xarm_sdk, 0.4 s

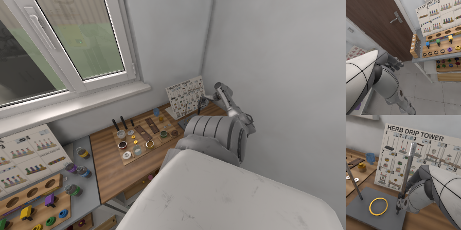R 173 -839 144, 25 35 -90, 85 -53 2, 3, tips 17 38 134, 17 66 135, 7 49 68, -11 47 60. L 451 510 373, 0 0 -100, -100 0 0, 104, tips 9 10 133, 25 -112 135, 6 -113 135, -11 -113 131. Base. Head -66 44. Camera 84 -76 774, 29 -66 -70, -91 -40 0
right.set_servo_cartesian([172.7, -839.0, 144.0, 178.5, -25.3, 58.4])
right.set_gripper_position(21)
right.move_thumb(16.6, 38.5, 133.8)
right.move_index(17.3, 66.0, 134.9)
right.move_middle(7.2, 48.5, 67.6)
right.move_ring(-11.2, 47.1, 60.0)
left.set_servo_cartesian([450.9, 509.6, 372.7, -179.9, 0.2, -90.1])
left.set_gripper_position(850)
left.move_thumb(8.8, 10.0, 133.1)
left.move_index(24.9, -112.4, 134.9)
left.move_middle(6.5, -112.6, 135.3)
left.move_ring(-11.3, -113.3, 131.3)
base.move(0.0, 0.0, 0.0)
head.move(-66.1, 44.1)

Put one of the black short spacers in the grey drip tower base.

right.set_servo_cartesian([172.8, -838.8, 95.8, 178.5, -24.9, 58.3])
right.set_gripper_position(0)
right.move_thumb(18.2, 56.4, 127.2)
right.move_index(19.9, 49.3, 129.0)
right.move_middle(7.2, 48.3, 67.4)
right.move_ring(-11.2, 47.2, 60.0)
left.set_servo_cartesian([451.0, 509.5, 372.6, -180.0, 0.1, -90.1])
base.move(0.1, 0.2, 0.0)
